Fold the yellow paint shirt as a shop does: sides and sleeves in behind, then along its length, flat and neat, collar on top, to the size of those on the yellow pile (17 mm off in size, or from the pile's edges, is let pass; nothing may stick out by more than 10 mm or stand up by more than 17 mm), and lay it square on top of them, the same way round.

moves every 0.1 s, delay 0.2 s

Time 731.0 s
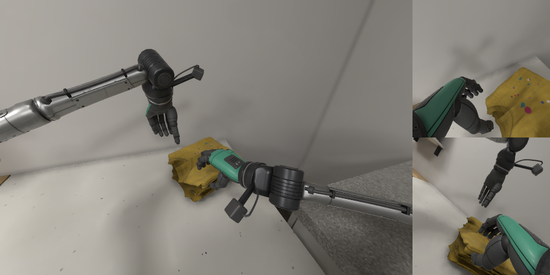C532 R500584330465587535446451568045t515517624i521578625m504578625r487579622l472581609e611554267 L473564358521597488548479415068t514495625i521411626m504411625r487411621l472409609e412533286 E498522

R498503502495500496500i500499500m500499500 L497500510493497496500
R498502502496500496500t500499500r500499500l500498500 L497500509493498496500
R499502502497500497500r500499500 L498499507495498496500
R499502501497500498500 L498499505496498497500
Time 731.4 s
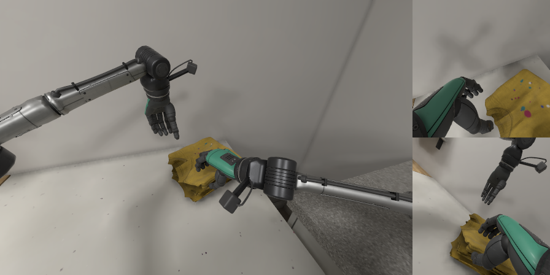C532 R500586331469590530444457571045t515517624i521577625m504577625r488578622l472580609e609552270 L472564361526594480549469419068t514495625i521411626m504411625r487411621l472409609e417533288 E498522

L499500503
hold
R500499500
hold
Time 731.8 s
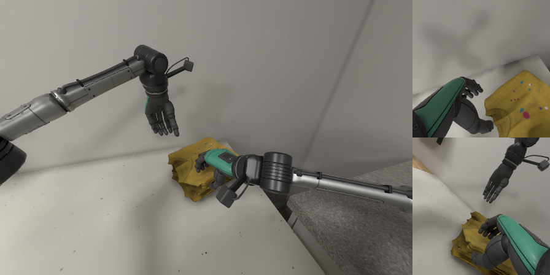C532 R499586331471592527443460572044t515517624i521576625m504577625r488577622l472579609e608552271 L471564363529593477550464421068t514495625i521411626m504411625r487411621l472409609e418533288 E498522

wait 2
R500500500500500499500t500501500i500499500m500499500r500499500
R499502501497500497500t500504500i500498500e496493506
R497503502494500495500t500501500i500499500
R496504503492500494500t500503500i500498500m500499500r500499500l501499500
R496504504491500493500t500499500i500499500
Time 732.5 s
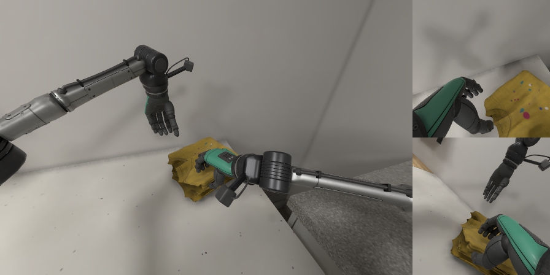C532 R499587331473593525442464573041t515519624i521575625m504576625r488576622l472579609e606549273 L471564363529593477550464421068t514495625i521411626m504411625r487411621l472409609e418533288 E498522

R496504504491500492500
R496502504492500493500t500499500i500501500
R496502504493500494500
R496501505494500495500
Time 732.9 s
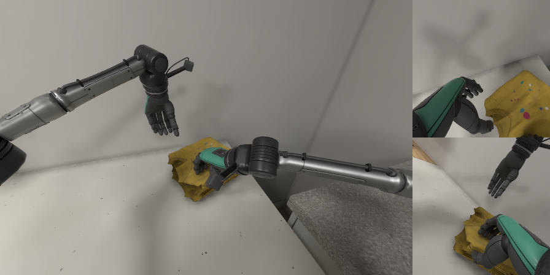C532 R498589332483598513439479577041t515519624i521574625m504575625r488576622l473578609e601546279 L471564362529593477550465421068t514495625i521411626m504411625r487411621l472409609e418533288 E498522

R496501505495500496500
R496500504497500497500
R497500504
R497500504
